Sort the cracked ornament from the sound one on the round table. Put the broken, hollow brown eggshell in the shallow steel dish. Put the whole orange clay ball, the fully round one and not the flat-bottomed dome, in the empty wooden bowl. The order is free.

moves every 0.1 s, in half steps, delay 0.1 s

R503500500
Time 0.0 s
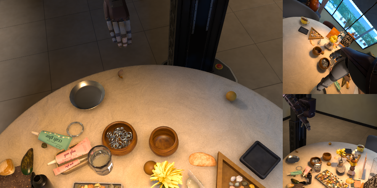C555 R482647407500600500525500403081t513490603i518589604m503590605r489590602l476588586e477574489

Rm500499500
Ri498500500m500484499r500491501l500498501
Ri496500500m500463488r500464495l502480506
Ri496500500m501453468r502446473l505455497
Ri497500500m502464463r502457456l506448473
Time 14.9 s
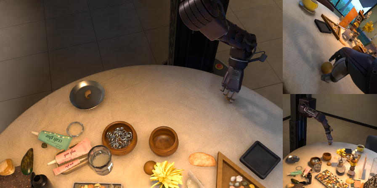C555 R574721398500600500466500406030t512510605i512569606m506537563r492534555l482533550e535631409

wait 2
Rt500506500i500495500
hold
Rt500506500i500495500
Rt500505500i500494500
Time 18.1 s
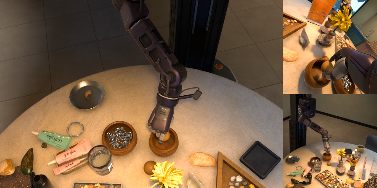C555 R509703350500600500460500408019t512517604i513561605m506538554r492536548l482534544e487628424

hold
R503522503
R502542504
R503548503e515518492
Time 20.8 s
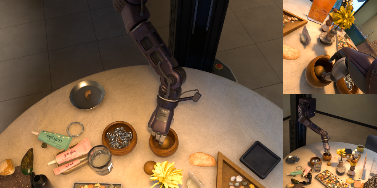C555 R510704351500600500460500408022t512515605i513563605m506536562r492535553l482532548e488629424

R510418543t500477499i500523499r500499501l500500501
R510438546t500476498i500523498
R508458536e479480521
R504480520r500499501e491486511
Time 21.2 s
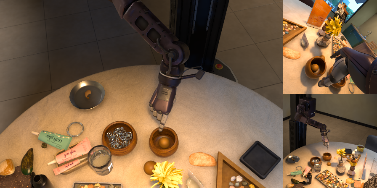C555 R511689359500600500460499408055t512493604i513586604m506536562r491534555l482532549e480623430

R503492508e497494503
Re497500503
hold
R502500501
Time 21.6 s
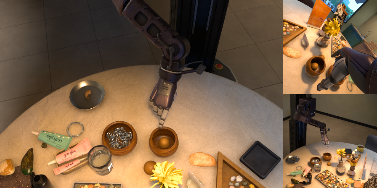C555 R511687361500600500460500408061t512489603i513589604m506536562r491534555l482532550e479621432

hold
hold
hold
hold
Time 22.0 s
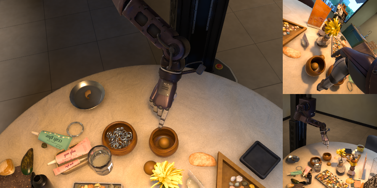C555 R511687361500600500460500408061t512489603i513589604m506536562r491534555l482532550e479621432

hold
hold
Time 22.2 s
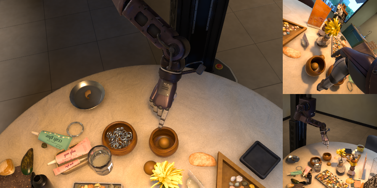C555 R511687361500600500460500408061t512489603i513589604m506536562r491534555l482532550e479621432

hold
hold
hold
hold
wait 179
done
